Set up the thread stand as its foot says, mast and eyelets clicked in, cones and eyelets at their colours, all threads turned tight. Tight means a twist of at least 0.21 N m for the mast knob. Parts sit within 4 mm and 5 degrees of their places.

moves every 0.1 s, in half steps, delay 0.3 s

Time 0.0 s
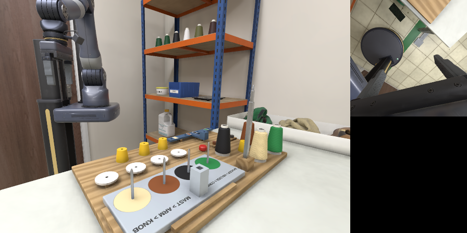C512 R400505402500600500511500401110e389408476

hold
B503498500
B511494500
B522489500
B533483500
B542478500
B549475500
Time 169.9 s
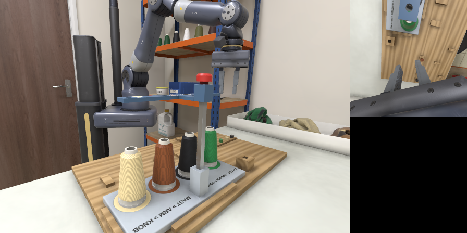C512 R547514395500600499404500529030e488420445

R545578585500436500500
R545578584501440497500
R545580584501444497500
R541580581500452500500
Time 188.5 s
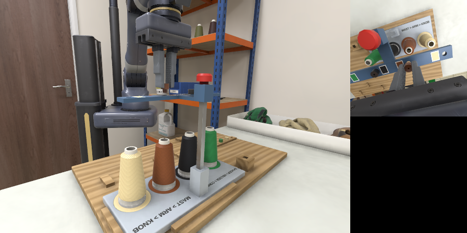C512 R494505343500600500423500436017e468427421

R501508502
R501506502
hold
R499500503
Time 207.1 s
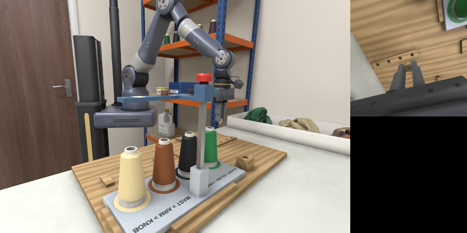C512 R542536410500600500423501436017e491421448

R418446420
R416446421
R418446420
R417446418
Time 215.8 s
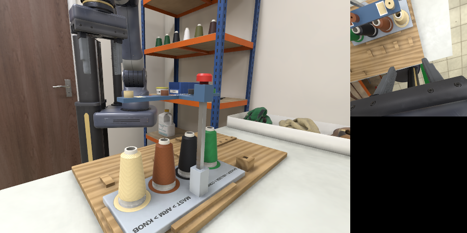C512 R457497354500600500423500436060e452416435

done
